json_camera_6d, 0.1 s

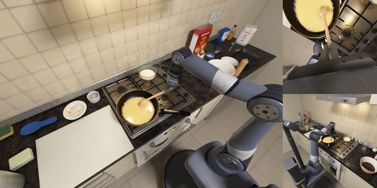R 147 -29 726, -13 61 78, 19 -76 62, 12. Base. Camera 792, -1 -63 -78
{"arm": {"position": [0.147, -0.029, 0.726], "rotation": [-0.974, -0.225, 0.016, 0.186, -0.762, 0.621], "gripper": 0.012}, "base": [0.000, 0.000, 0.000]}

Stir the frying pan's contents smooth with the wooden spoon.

{"arm": {"position": [0.159, -0.008, 0.708], "rotation": [-0.974, -0.224, 0.017, 0.186, -0.762, 0.621], "gripper": 0.000}, "base": [0.000, 0.000, 0.000]}
